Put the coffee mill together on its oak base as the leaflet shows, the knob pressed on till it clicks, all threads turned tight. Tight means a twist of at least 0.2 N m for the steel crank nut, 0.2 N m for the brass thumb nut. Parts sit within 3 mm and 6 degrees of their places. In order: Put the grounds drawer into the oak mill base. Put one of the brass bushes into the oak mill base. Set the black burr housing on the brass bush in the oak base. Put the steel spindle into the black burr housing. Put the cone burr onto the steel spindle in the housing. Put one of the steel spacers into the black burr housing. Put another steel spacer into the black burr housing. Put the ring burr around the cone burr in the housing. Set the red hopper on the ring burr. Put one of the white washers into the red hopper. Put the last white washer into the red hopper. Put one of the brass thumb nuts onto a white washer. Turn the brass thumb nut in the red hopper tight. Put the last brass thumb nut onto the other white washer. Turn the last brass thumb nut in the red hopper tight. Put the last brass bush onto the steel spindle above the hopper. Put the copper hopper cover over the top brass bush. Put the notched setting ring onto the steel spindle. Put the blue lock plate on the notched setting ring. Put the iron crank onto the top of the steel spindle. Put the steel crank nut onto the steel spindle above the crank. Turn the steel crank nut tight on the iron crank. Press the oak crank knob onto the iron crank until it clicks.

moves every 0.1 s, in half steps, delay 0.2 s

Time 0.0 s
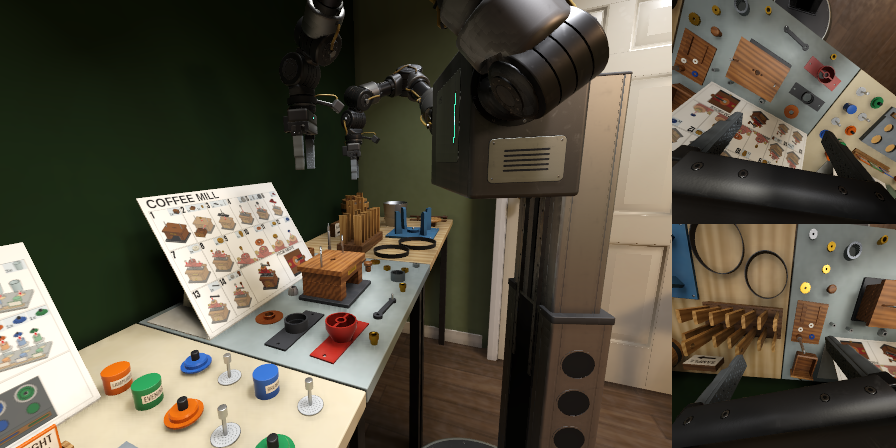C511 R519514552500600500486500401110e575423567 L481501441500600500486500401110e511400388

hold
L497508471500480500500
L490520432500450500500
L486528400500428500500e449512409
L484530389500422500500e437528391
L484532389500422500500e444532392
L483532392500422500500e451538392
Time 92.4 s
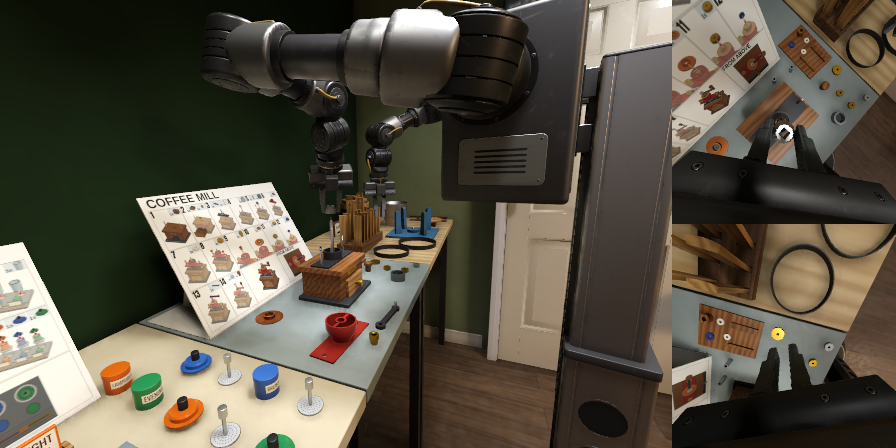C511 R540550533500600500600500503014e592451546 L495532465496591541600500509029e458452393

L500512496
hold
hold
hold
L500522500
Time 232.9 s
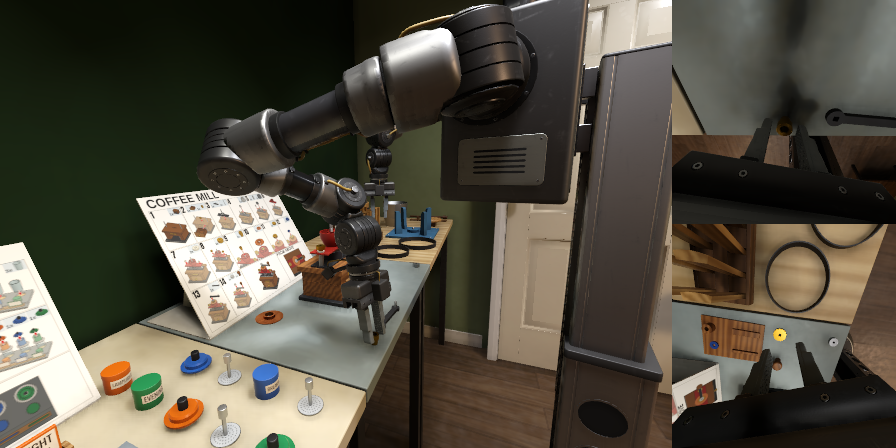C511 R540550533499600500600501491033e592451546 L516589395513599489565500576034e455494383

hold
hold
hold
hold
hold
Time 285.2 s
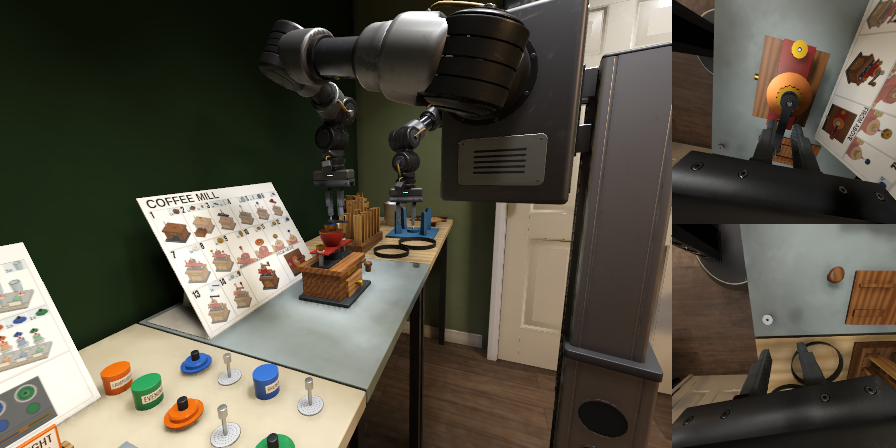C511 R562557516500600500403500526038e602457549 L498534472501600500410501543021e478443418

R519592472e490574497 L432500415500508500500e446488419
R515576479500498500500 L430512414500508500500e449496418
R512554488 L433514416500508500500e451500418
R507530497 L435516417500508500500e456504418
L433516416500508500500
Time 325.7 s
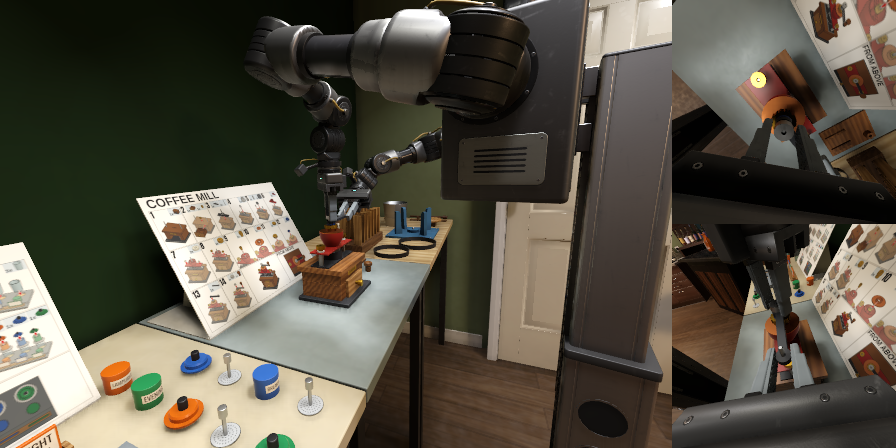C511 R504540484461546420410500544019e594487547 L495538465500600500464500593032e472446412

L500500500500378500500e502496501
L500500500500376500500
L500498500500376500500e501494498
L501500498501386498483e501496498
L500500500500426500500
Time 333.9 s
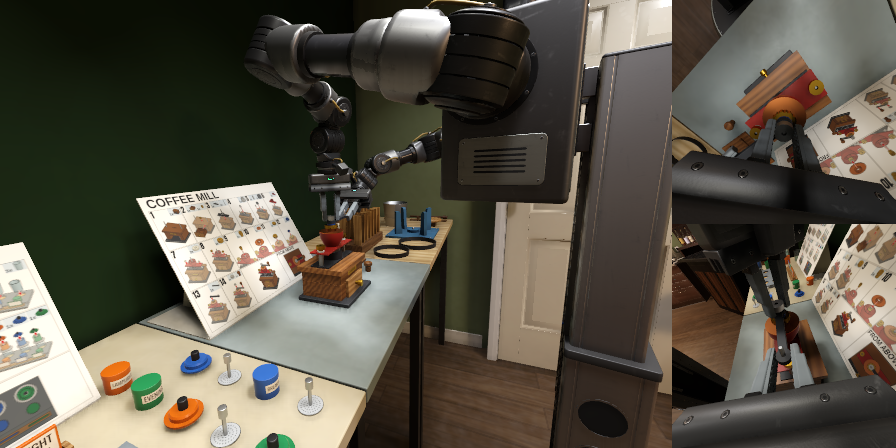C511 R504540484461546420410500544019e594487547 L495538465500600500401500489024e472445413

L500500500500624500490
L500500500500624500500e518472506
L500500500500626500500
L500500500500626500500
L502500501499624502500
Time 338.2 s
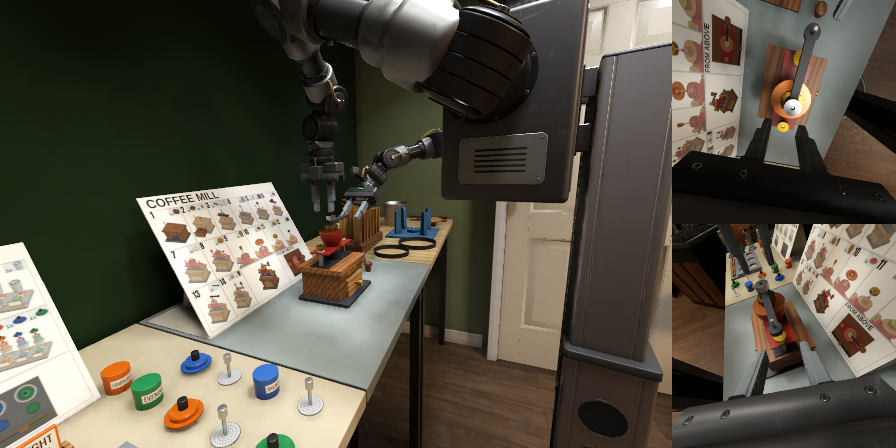C511 R510544493450561438422501563044e602484549 L489530458500600500589500455033e479425408

R523568528530560457500 L423520415e430534410
R528566528525560454500 L428518418500500500500e439538408
R530564527521560452500 L429518416e445538405
R532564524515560451500 L427516415e454538405
R532560521509560450500 L427516415e462538408
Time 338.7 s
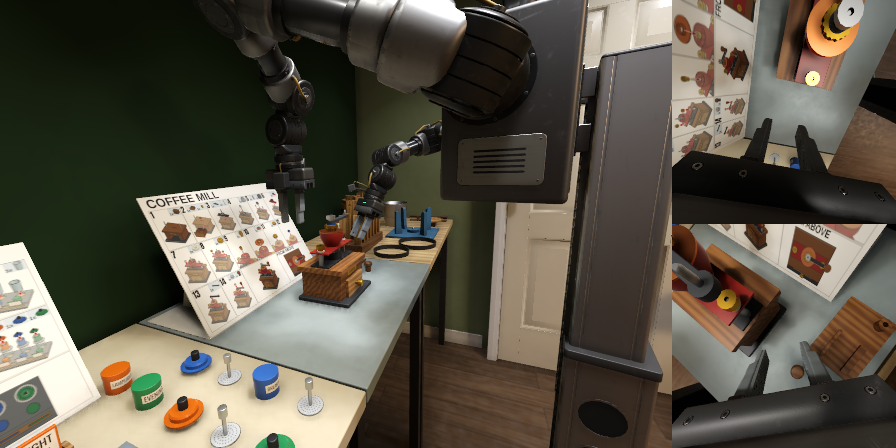C511 R516562500459590484466501594044e594480548 L469534436500600500589500455033e462431385

R534562518504562446500 L427518415e471534408
R531560514499558451500 L431518420e476538411
R524550510499538467500 L444514434
R513536505 L460508453
R508520502 L480504474
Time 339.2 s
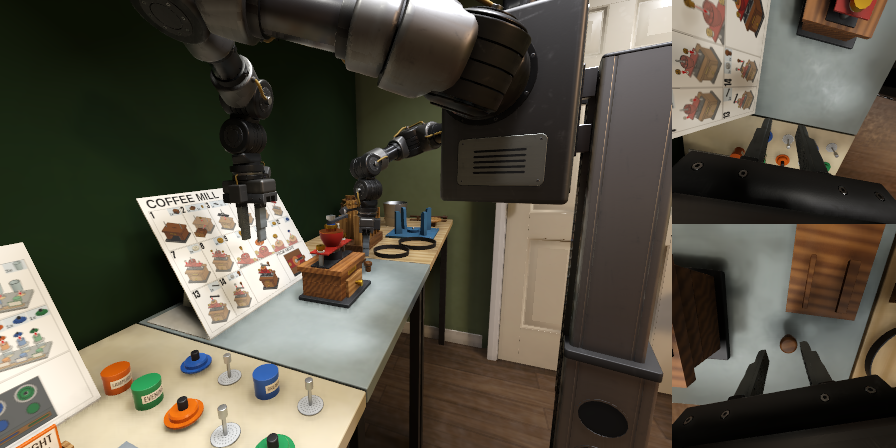C511 R524577505498600500518500598044e571482538 L450538414500600500589500455033e452441360

hold
hold
hold
hold
hold
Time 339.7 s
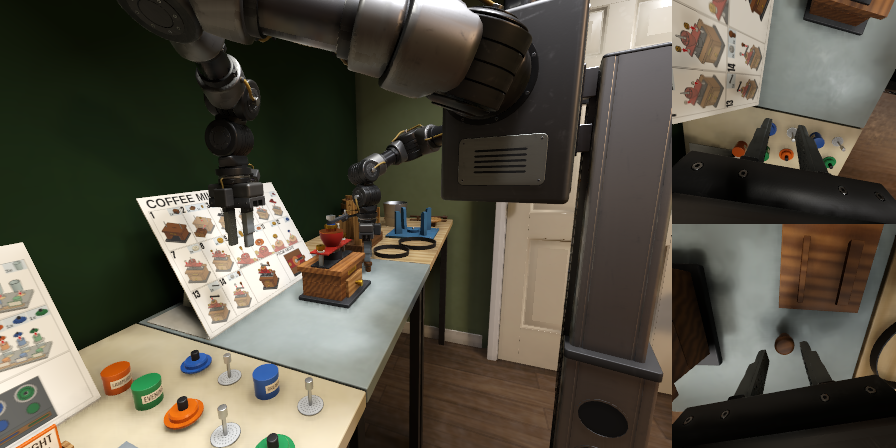C511 R525581505500600500520500598044e569485536 L447539409500600500589500455033e451443354

R500520500
R501540503
R501538503
R500522500
hold
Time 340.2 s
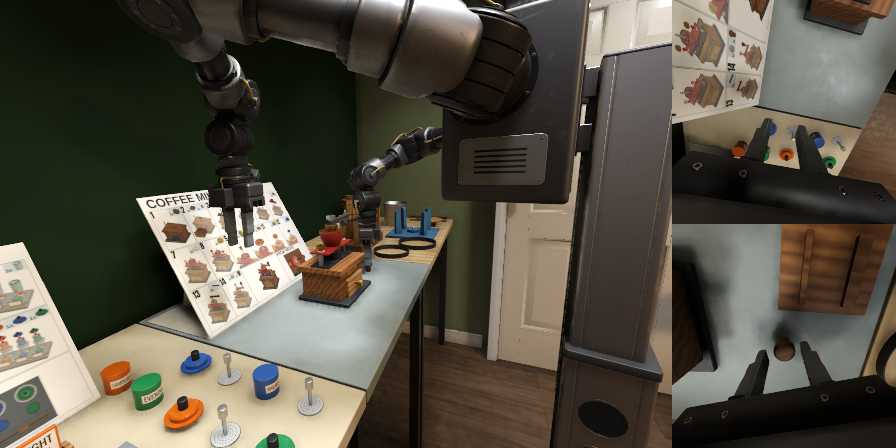C511 R525586506500600500520500598044e569488535 L447539409500600500589500455033e451443354

R501502498
hold
R500500500500500500460
R500500500500500500460
R500500500500500500460
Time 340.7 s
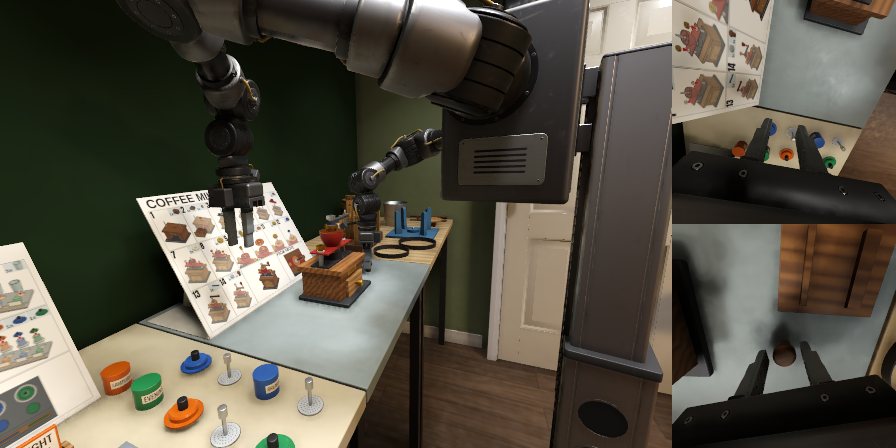C511 R525588506500600500520500598044e569490535 L447539409500600500589500455033e451443354

R500500500500500500460
hold
hold
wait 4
R500470500
R500438500
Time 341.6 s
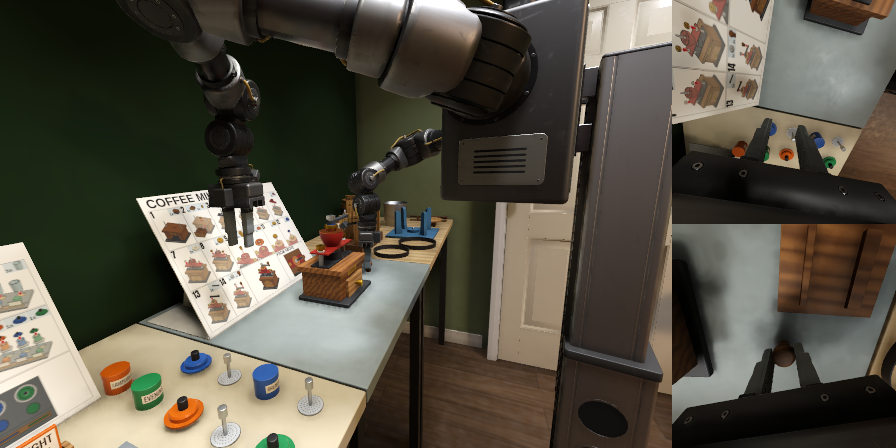C511 R525588506500600500520500598028e569490535 L447539409500600500589500455033e451443354

R500410500e505436515
R501394498e498412511
R499388497e494388506
R498390496e495390497
R488390488e494390490
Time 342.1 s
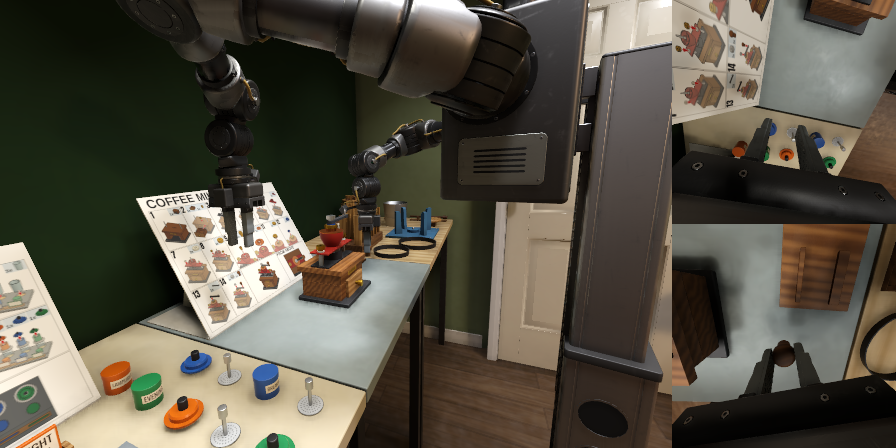C511 R525571506500600500520500598028e570477537 L447539409500600500589500455033e451443354

R480392479e489398479
R469396470e480406467
R462402461e474406454
R457408456e473418451
R453406454e472430449
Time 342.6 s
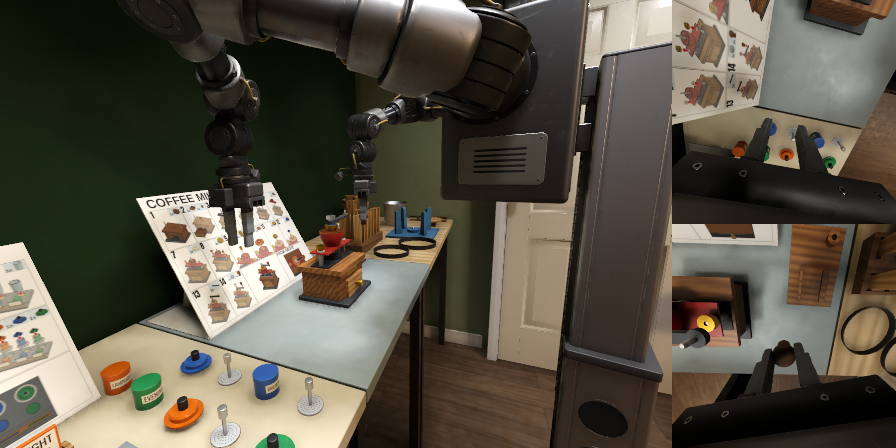C511 R521543502500600500520500598028e567450533 L447539409500600500589500455033e451443354

R450412451e472440446
R450424451e472434437
R461466463e474460450
R475508476
R488520488
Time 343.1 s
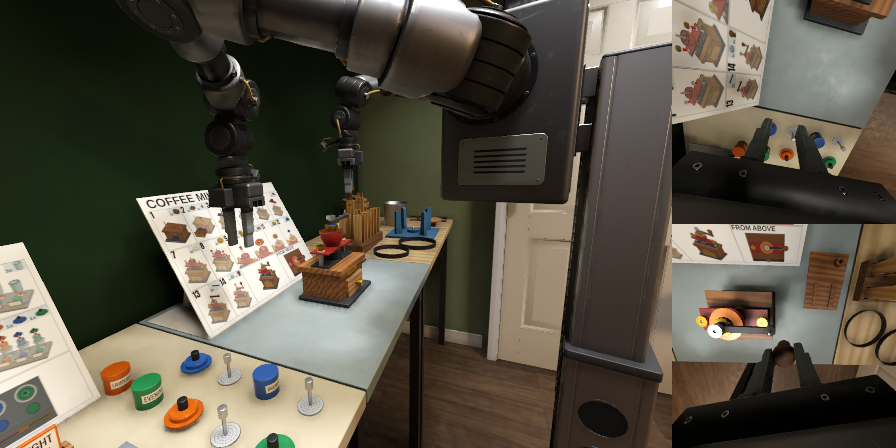C511 R509520490500600500520500598028e559431518 L447539409500600500589500455033e451443354

R496510500499500502500
hold
hold
hold
R501498498
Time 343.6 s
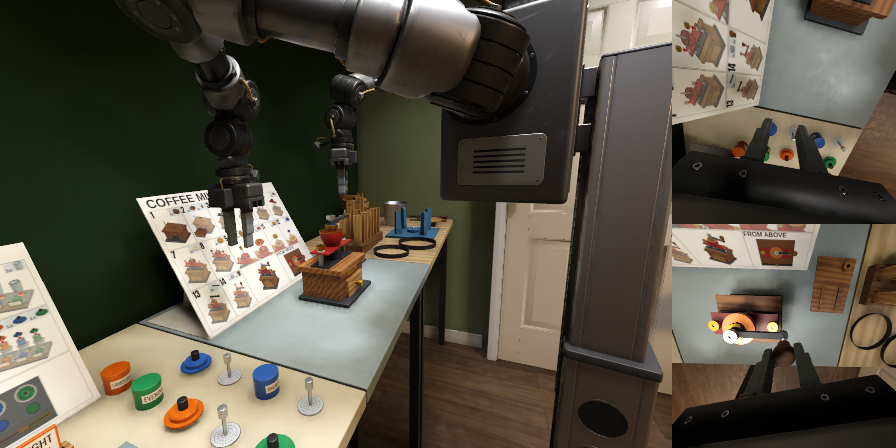C511 R505521487500600500520500598028e556431515 L447539409500600500589500455033e451443354

R500502500
R500516500
R501530498
R502536497
R503538495
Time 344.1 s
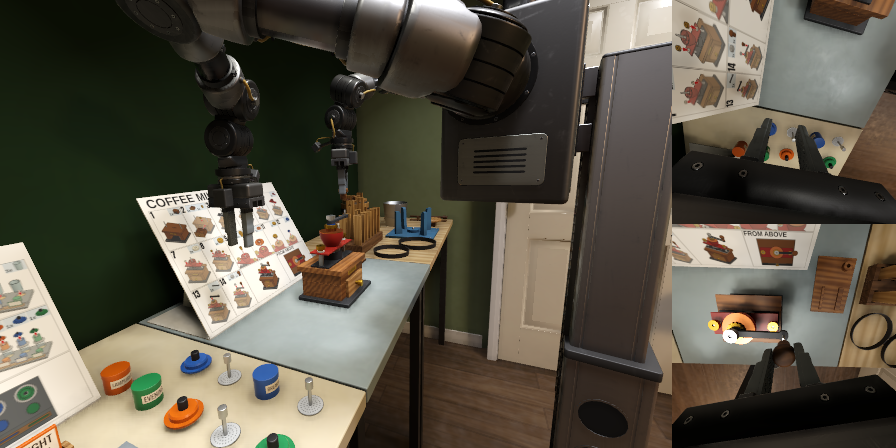C511 R505522486500600500520500598028e556431515 L447539409500600500589500455033e451443354

R502530497
R501520498
hold
R500504500
hold
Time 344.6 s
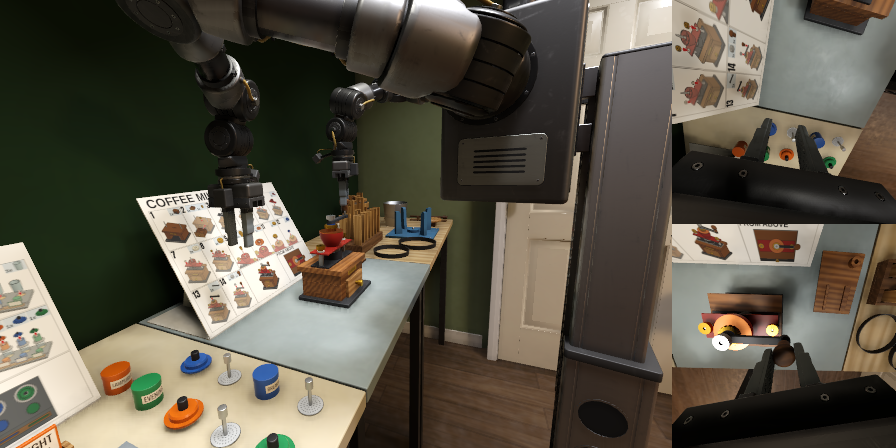C511 R505530486500600500520500598028e554437516 L447539409500600500589500455033e451443354

hold
hold
R500506500
R500514500
R500518500
R500516500
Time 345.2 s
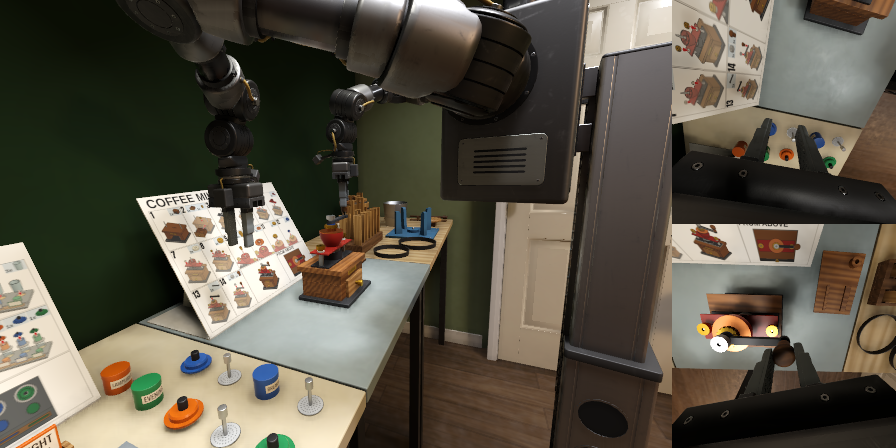C511 R505531486500600500520500598028e553437516 L447539409500600500589500455033e451443354

R500516500
R500518500
R498524499
R498528499
hold
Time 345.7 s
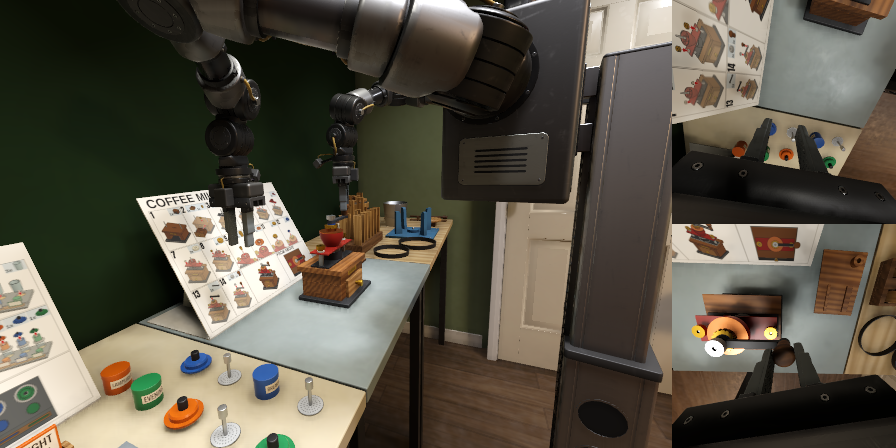C511 R506534486500600500520500598028e553440517 L447539409500600500589500455033e451443354

R499528497
hold
hold
R499518497
R499510497
R499500497
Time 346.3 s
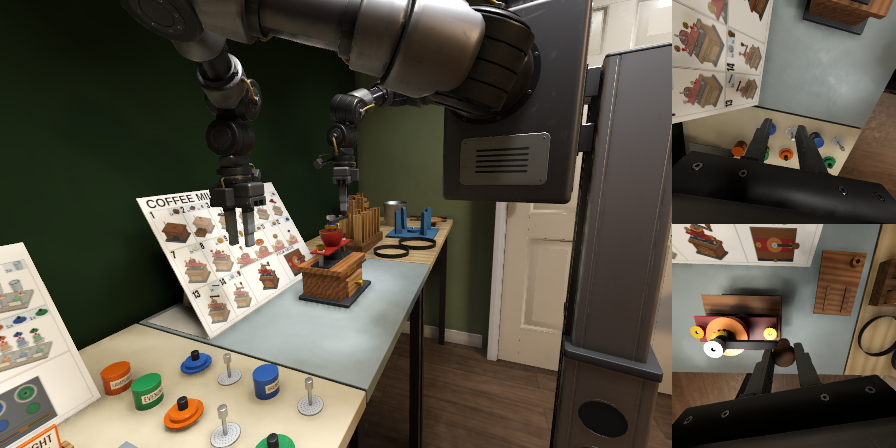C511 R506534486499600501520499598028e553440517 L447539409500600500589500455033e451443354

R499494497
R499490497
R499488497
hold
hold
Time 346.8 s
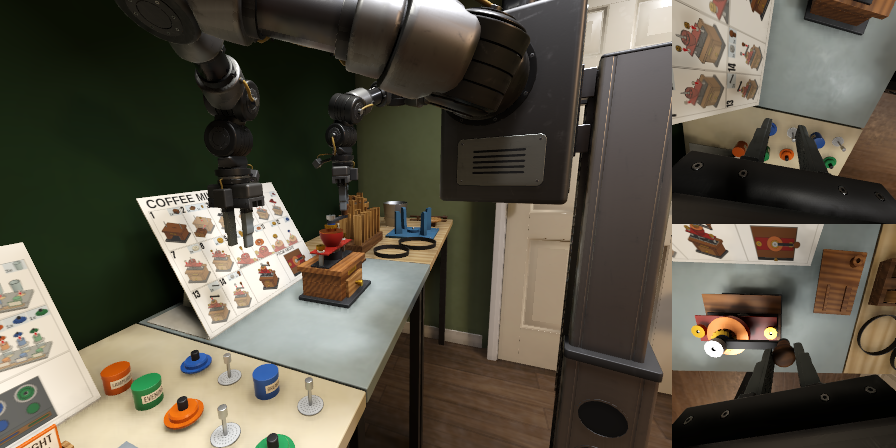C511 R505533486501600501520499598028e552439516 L446539409500600500589500455033e451443354

R500496500
hold
hold
hold
R501504498
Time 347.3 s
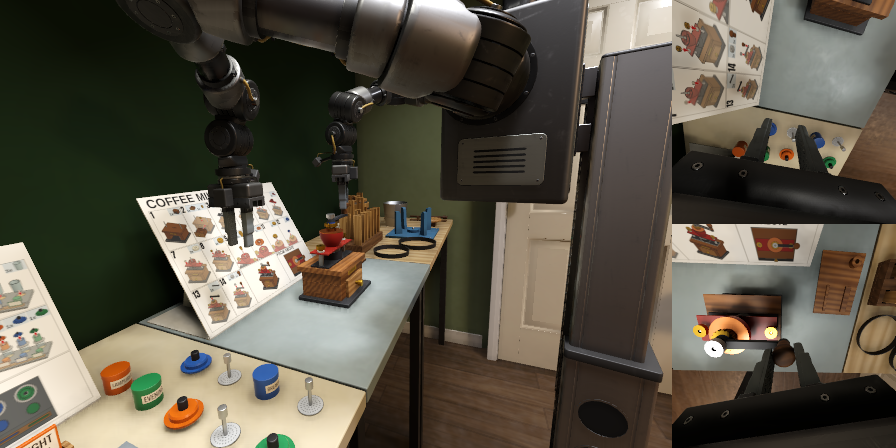C511 R505533486500600501520499598028e553439516 L446539409500600500589500455033e451443354

R501508498
R501508498
hold
hold
hold
R501500498498500499510
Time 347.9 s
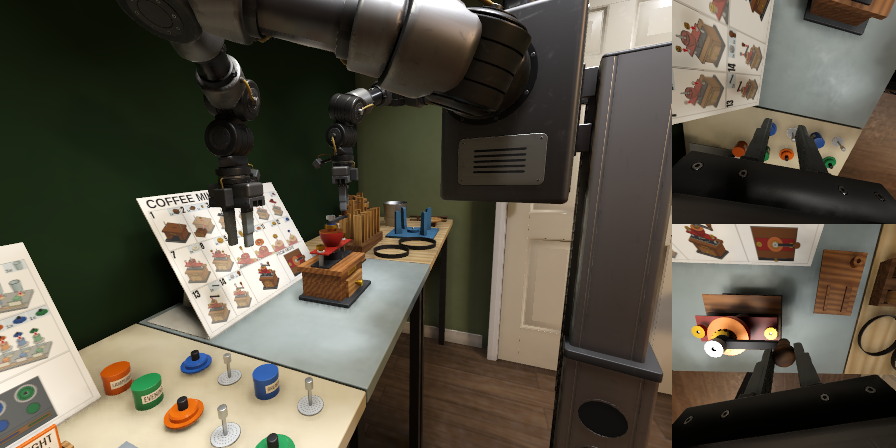C511 R505534486500600501520500598028e552440516 L447539409500600500589500455033e451443354

hold
hold
hold
R499496502
R500478500
R500454500e511462493
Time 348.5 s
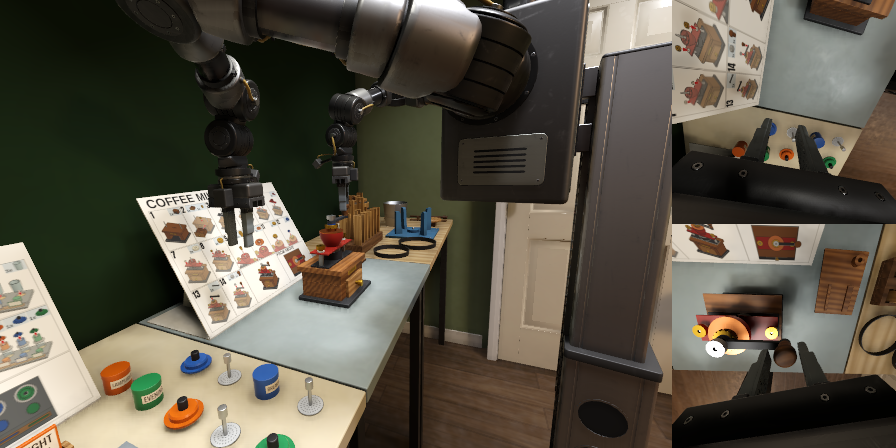C511 R505534486500600500520500598038e553440517 L447539409500600500589500455033e451443354

R502424501
R509410501
R547436500
R588474501
R612496504
